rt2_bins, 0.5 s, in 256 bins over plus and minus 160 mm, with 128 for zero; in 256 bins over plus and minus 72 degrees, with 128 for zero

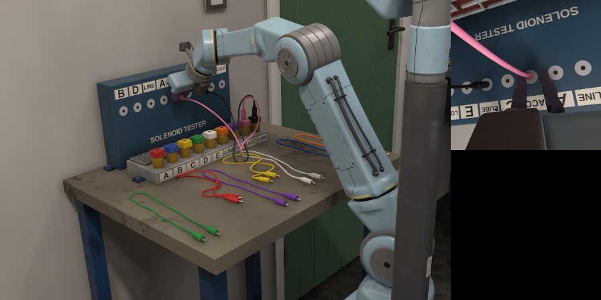R 709 -33 158, 71 1 -70, -1 100 1, 22. Camera -374 836 504, 69 -64 -34, -69 -72 -5

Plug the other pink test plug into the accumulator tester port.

0 118 127 137 128 129 129 179
